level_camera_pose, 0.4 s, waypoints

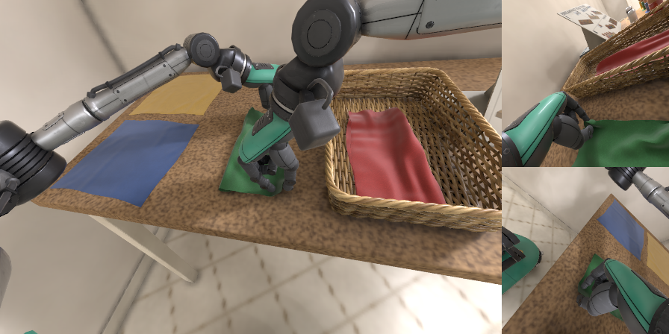R 9 272 203, 24 97 -6, -95 25 21, 5, tips 15 33 125, 15 62 127, 6 44 74, -10 40 66, -21 39 59. L 43 273 411, 23 97 8, -92 24 -30, 0, tips 16 -37 123, 16 -58 124, 7 -43 73, -10 -40 65, -21 -39 59. Base. Head 22 28. Camera 1097, -10 73 67, 99 14 0
R502568301524597494405525521005t500500500i500500500m500500500r500500500l500500500 L511568353523597508408524470000t500500500i500500500m500500500r500500500l500500500 B500500500 E500500

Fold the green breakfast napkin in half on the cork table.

R503568301532595492408532520005i500498499m500499500 L513569354523597508408524470000t500496500i501503499m500500498r500500498l500499498
